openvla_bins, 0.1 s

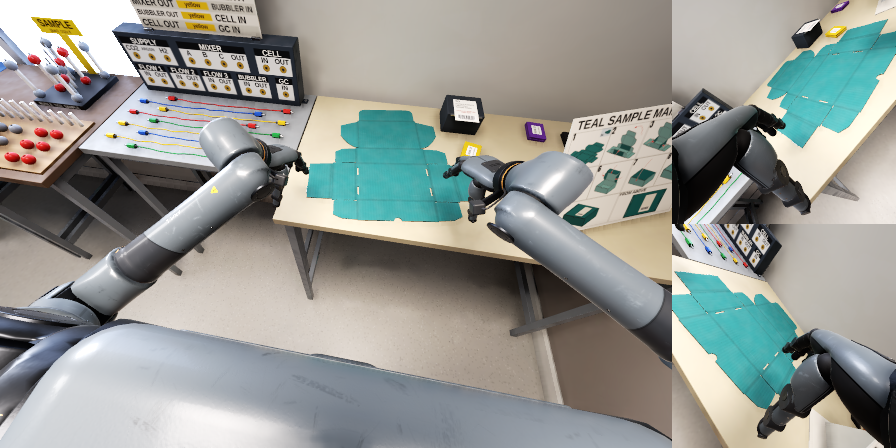R 285 -68 593, 9 41 91, -20 -89 42, 96, tips 17 -13 122, 29 106 123, 6 107 125, -18 107 121. L -112 -95 634, 0 53 85, -43 76 -48, 96, tips 17 13 122, 29 -106 123, 6 -107 125, -18 -107 121. Base. Head 10 58. Camera 1478, 0 -53 -85

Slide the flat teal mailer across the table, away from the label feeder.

126 135 129 119 127 136 255 128 128 128 128 128 128 128 128 128 128 128 128 128 128 128 128 128 128 255 128 128 128 128 128 128 128 128 128 128 128 128 128 128 128 128 128
